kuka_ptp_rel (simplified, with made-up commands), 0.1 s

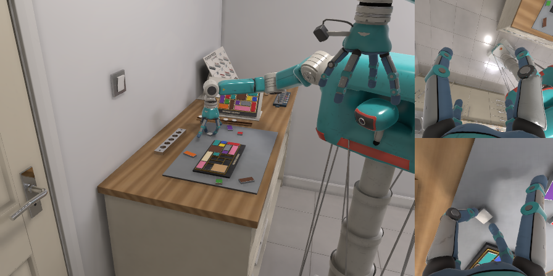R joints -34 55 38 81 -116 87 41, 107 -736 29, 0 0 -100, -19 98 0, 31, tips 0 -22 123, 92 0 112, 0 22 123, -92 0 112. L joints 123 29 -80 51 -60 109 -37, 481 58 501, 0 0 -100, 0 -100 0, 126, tips 0 73 123, 73 0 123, 0 -73 123, -73 0 123. Torso joints 546. Base. Camera 1136 318 695, -62 -65 -43, -73 69 2

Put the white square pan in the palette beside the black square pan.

R: PTP_REL {A1 0.10, A2 -0.05, A3 -0.17, A4 -0.22, A5 -0.06, A6 -0.17, A7 -0.11}
R: GRIP(28.5)
R: SET_thumb({thumb_x 0.0, thumb_y 2.0, thumb_z 0.0})
R: SET_middle({middle_x 0.0, middle_y -2.2, middle_z 0.0})
L: PTP_REL {A1 0.00, A2 -0.07, A3 -0.01, A4 -0.11, A5 -0.01, A6 0.02, A7 -0.05}
